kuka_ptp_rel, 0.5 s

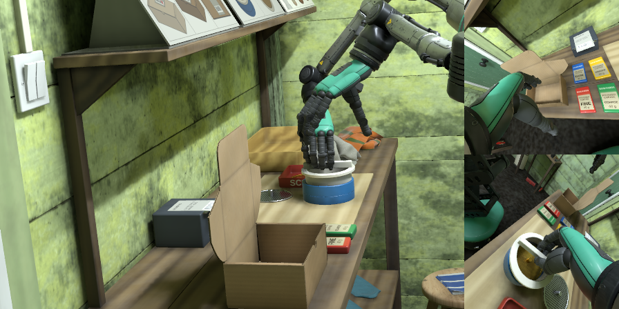R joints -23 129 -24 91 9 59 50, 379 -450 93, 1 3 -100, 22 97 3, 5, tips 16 37 123, 23 58 126, 4 57 125, -13 55 122, -28 55 110. L joints 98 20 -80 111 57 -98 85, 459 -45 248, 0 0 -100, -100 0 0, 96, tips 15 12 123, 21 -106 124, 4 -106 125, -13 -107 122, -28 -104 102. Torso joints 242. Camera 814 1314 532, -11 -97 -21, -99 14 -8

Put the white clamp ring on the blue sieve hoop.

R: PTP_REL {A1 -11.87, A2 0.50, A3 11.13, A4 -8.58, A5 -9.30, A6 11.35, A7 -10.51}
R: GRIP(0.0)
